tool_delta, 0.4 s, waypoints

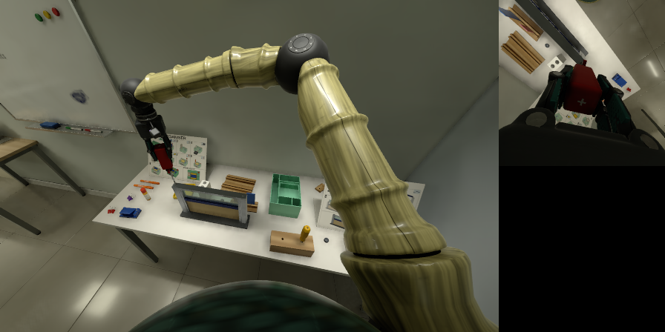R -350 403 534, -2 100 0, -95 -2 -32, 42. Base. Camera 826, 0 66 75, 100 0 0

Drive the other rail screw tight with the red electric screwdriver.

R500500495501501500491 B500500500
